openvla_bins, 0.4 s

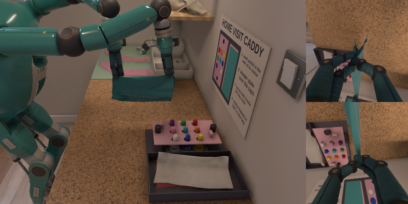R 62 -114 922, 17 79 58, -6 -58 81, 0, tips 0 4 142, 12 0 142, -12 5 147. L -129 -106 917, 9 93 36, -4 -36 93, 0, tips 0 -4 141, 12 -13 144, -12 6 143. Base. Camera 1411, 3 -85 -52

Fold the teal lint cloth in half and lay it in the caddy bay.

128 128 128 128 128 128 0 128 128 128 128 128 128 128 128 128 128 128 128 128 128 128 0 128 128 128 128 128 128 128 128 128 147 85 128
